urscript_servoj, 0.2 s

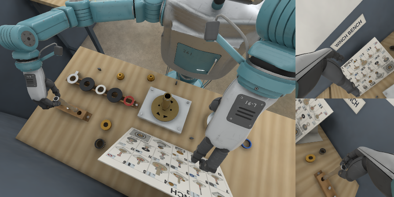R joints 106 63 -67 75 90 -79 -9, 599 -430 218, 0 0 -100, 94 34 0, 13, tips 15 33 124, 24 62 125, 6 60 124. L joints 141 13 -82 67 88 -98 53, 559 62 411, 0 0 -100, -100 0 0, 96, tips 15 12 123, 21 -106 124, 4 -106 125. Torso joints 215. Base. Camera 643 -20 725, -32 -17 -93, -39 92 -4
servoj([1.8503, 1.1072, -1.1714, 1.3086, 1.5768, -1.3818, -0.1499]) # right
rq_move(221) # right
set_thumb([0.015, 0.033, 0.124]) # right
set_index([0.024, 0.062, 0.125]) # right
set_middle([0.006, 0.060, 0.124]) # right
servoj([2.4556, 0.2289, -1.4320, 1.1622, 1.5370, -1.7141, 0.9330]) # left
rq_move(0) # left
set_thumb([0.015, 0.012, 0.123]) # left
set_index([0.021, -0.106, 0.124]) # left
set_middle([0.004, -0.106, 0.125]) # left
set_torso([0.215])
set_base([0.000, 0.000, 0.0000])

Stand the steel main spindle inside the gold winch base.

servoj([1.8579, 1.1701, -1.1539, 1.4695, 1.5812, -1.4107, -0.0445]) # right
rq_move(254) # right
set_thumb([0.018, 0.053, 0.117]) # right
set_index([0.021, 0.048, 0.120]) # right
set_middle([0.006, 0.052, 0.121]) # right
servoj([2.4558, 0.2306, -1.4315, 1.1655, 1.5374, -1.7145, 0.9348]) # left
set_base([0.000, 0.000, -0.0001])
